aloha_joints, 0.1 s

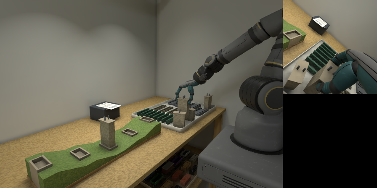R joints -41 -27 -72 140 6 19 -39, 377 -116 960, 5 13 -99, 100 0 5, 44, tips 13 11 104, 18 68 105, 3 68 105. Torso joints 539. Base. Camera 6 622 1181, 64 -74 -23, -76 -65 -1
[-0.714, -0.471, -1.251, 2.438, 0.107, 0.327, -0.675, 0.55, 0.013, 0.011, 0.104, 0.018, 0.068, 0.105, 0.003, 0.068, 0.105, 0.539, 0.000, 0.000, 0.000]

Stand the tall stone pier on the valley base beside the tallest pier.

[-0.592, -0.419, -1.020, 2.345, 0.116, 0.427, -0.554, 0.36, 0.015, 0.039, 0.098, 0.017, 0.050, 0.102, 0.003, 0.057, 0.103, 0.539, 0.000, 0.000, 0.000]
